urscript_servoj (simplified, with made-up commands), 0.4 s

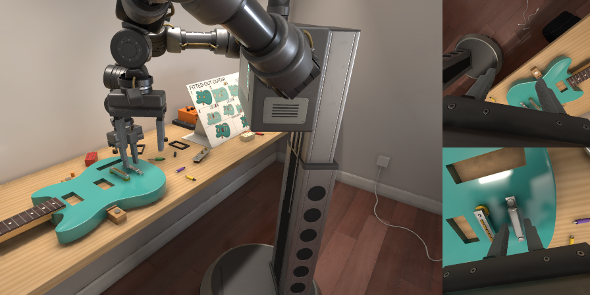R joints 95 -2 -119 80 -58 15 -145, 513 1 80, -9 8 -99, -64 -77 0, 28. L joints 132 44 -122 134 -70 21 -98, 397 298 284, 0 1 -100, 100 -5 0, 72. Torso joints 744. Base. Camera 255 898 560, -5 -90 -43, -100 5 3
right: servoj([1.6566, -0.0402, -2.0789, 1.3992, -1.0079, 0.2682, -2.5391])
right: rq_move(190)
left: servoj([2.3053, 0.7704, -2.1244, 2.3428, -1.2174, 0.3596, -1.7035])
left: rq_move(87)
set_torso([0.744])
set_base([0.000, 0.000, 0.0000])

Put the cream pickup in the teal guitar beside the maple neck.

right: servoj([1.7986, 0.1286, -2.0093, 1.6732, -1.0756, 0.2640, -2.4382])
left: servoj([2.1588, 0.5022, -2.0746, 2.3651, -1.0798, 0.2285, -0.8111])
left: rq_move(66)
set_base([0.000, 0.000, 0.0002])
